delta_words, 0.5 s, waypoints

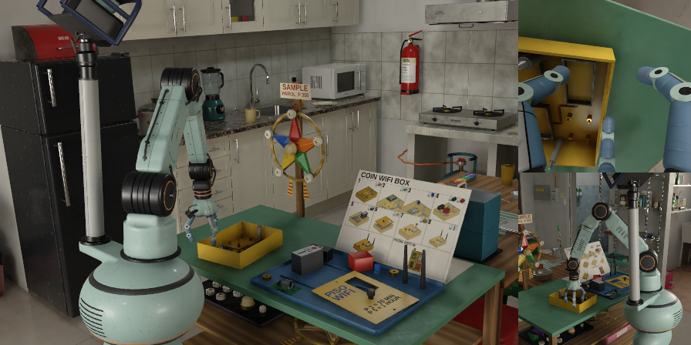R -221 737 1899, 0 100 0, -51 0 86, 88, tips 0 -53 147, 44 25 147, -42 31 148. Base. Camera 804, -1 26 97, 100 5 0

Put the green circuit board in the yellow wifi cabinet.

R right 1 up 17 near 1 cw 1 open 26t500489500i512507500m486501499 B500500500
